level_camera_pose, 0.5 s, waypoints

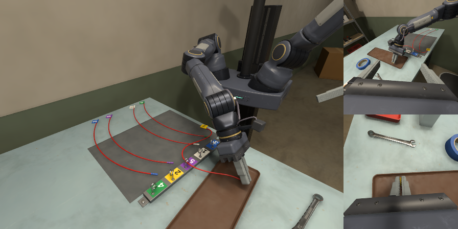R 201 416 336, 32 81 -49, -63 -20 -75, 5. L 412 208 396, -90 43 5, 18 25 95, 110. Camera 447, -1 51 86, 100 2 0
R550604334532581451437480425005 L603552349410543505518525595110

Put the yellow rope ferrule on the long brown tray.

R550606343540585465454486413000
